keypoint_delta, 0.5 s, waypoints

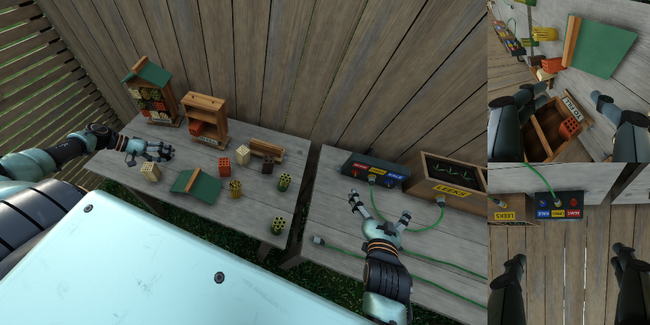R 415 543 217, 45 27 85, -89 7 45, 126, tips 0 -75 146, 12 74 147, -12 74 147. L -319 617 457, 75 65 13, -66 75 6, 66, tips 0 42 146, 12 -41 147, -12 -41 147. Base. Camera 785, 0 82 57, 100 0 0

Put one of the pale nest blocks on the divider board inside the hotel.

R501501508498504501498502500t500500500i500500500m500500500 L500505508497503499503496500t500500500i500500500m500500500 B493493519
